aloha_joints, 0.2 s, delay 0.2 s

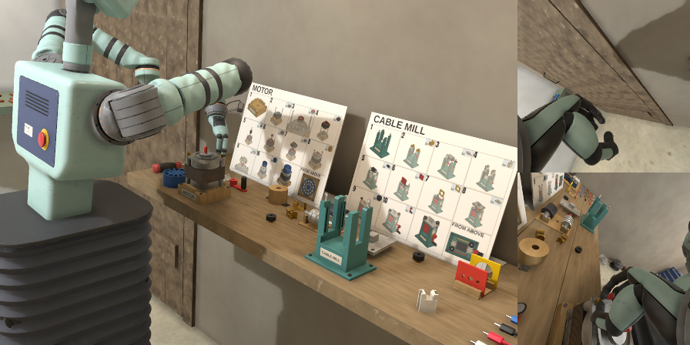R joints 109 18 -98 68 -114 137 -42, 452 -23 128, 0 0 -100, -54 -84 0, 1, tips 15 29 90, 17 47 93, 6 38 53. L joints 119 86 -124 116 -139 87 -92, 482 402 153, 0 0 -100, -55 -83 0, 9, tips 15 -24 91, 14 -55 92, 5 -36 62. Torso joints 251. Base. Camera -532 -1280 612, 64 70 -32, 75 -66 6
[2.076, 1.498, -2.168, 2.017, -2.427, 1.517, -1.614, 0.11, 0.015, -0.024, 0.091, 0.014, -0.055, 0.092, 0.005, -0.036, 0.062, 1.903, 0.306, -1.718, 1.191, -1.998, 2.398, -0.737, 0.01, 0.015, 0.029, 0.090, 0.017, 0.047, 0.093, 0.006, 0.038, 0.053, 0.251, 0.000, 0.000, 0.000]

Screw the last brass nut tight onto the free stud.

[2.070, 1.496, -2.168, 2.015, -2.427, 1.512, -1.610, 0.11, 0.015, -0.024, 0.091, 0.014, -0.055, 0.092, 0.005, -0.036, 0.062, 1.630, 0.394, -1.330, 1.076, -1.945, 2.394, 0.093, 0.00, 0.016, 0.036, 0.086, 0.017, 0.037, 0.086, 0.006, 0.037, 0.053, 0.252, 0.000, 0.000, 0.000]
